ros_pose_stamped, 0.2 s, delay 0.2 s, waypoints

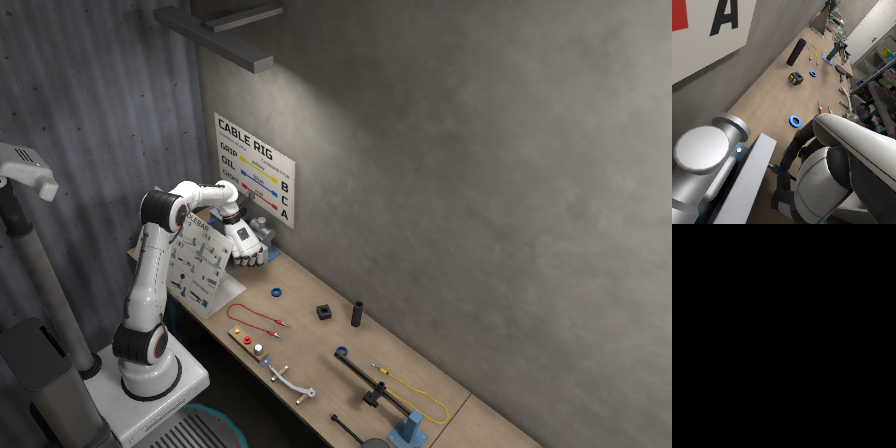R 579 180 42, 4 15 -99, -9 -98 -16, 0, tips 24 53 154, 28 79 157, 9 64 89, -14 61 79, -31 59 72. Base. Camera -222 -851 1439, 58 46 -68, 67 -74 8
pose: {position: {x: 0.5794, y: 0.1799, z: 0.0417}, orientation: {x: -0.996, y: 0.046, z: -0.018, w: 0.077}}
gripper: {position: 0.0000}
thumb: {thumb_x: 0.0245, thumb_y: 0.0533, thumb_z: 0.1540}
index: {index_x: 0.0276, index_y: 0.0787, index_z: 0.1566}
middle: {middle_x: 0.0093, middle_y: 0.0640, middle_z: 0.0890}
ring: {ring_x: -0.0141, ring_y: 0.0610, ring_z: 0.0793}
little: {little_x: -0.0312, little_y: 0.0591, little_z: 0.0722}
base: {forward: 0.0000, left: 0.0000, turn_left: 0.000}

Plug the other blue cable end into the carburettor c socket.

pose: {position: {x: 0.5879, y: 0.1795, z: 0.0417}, orientation: {x: -0.996, y: 0.044, z: -0.019, w: 0.078}}
gripper: {position: 0.0001}
thumb: {thumb_x: 0.0276, thumb_y: 0.0714, thumb_z: 0.1448}
index: {index_x: 0.0300, index_y: 0.0599, index_z: 0.1443}
middle: {middle_x: 0.0093, middle_y: 0.0640, middle_z: 0.0889}
ring: {ring_x: -0.0147, ring_y: 0.0605, ring_z: 0.0790}
little: {little_x: -0.0303, little_y: 0.0591, little_z: 0.0729}
base: {forward: -0.0001, left: -0.0003, turn_left: 0.000}
